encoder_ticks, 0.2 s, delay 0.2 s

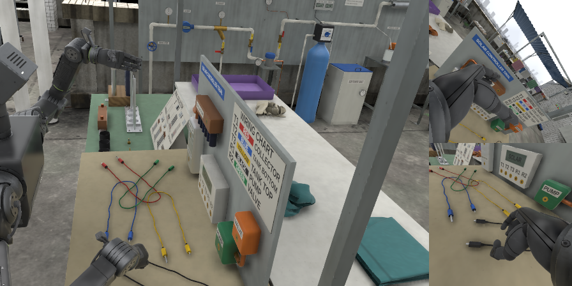R joints 5 58 -12 130 -99 66 -163, 369 -169 78, -30 40 -87, 84 53 -5, 15, tips 14 20 91, 14 59 91, 5 36 63, -8 34 56, -18 33 51. L joints 16 76 44 125 96 -64 112, 396 306 531, 48 -88 0, -87 -47 16, 81, tips 13 10 103, 18 -89 104, 3 -89 105, -11 -90 102, -24 -88 86. Torso joints 673. Base. Camera 349 -952 879, 26 85 -46, 96 -25 10
2102,2705,1908,3523,917,2800,198,15,14,20,91,14,59,91,5,36,63,-8,34,56,-18,33,51,2234,2918,2543,3475,3135,1320,3326,81,13,10,103,18,-89,104,3,-89,105,-11,-90,102,-24,-88,86,673,0,0,2048

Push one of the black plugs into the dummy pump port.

2162,2686,1767,3496,858,2799,169,15,14,20,91,14,58,92,6,36,62,-8,34,56,-18,33,50,2234,2917,2544,3476,3136,1320,3326,81,13,10,103,18,-89,104,3,-89,105,-11,-90,102,-24,-88,86,673,0,0,2048
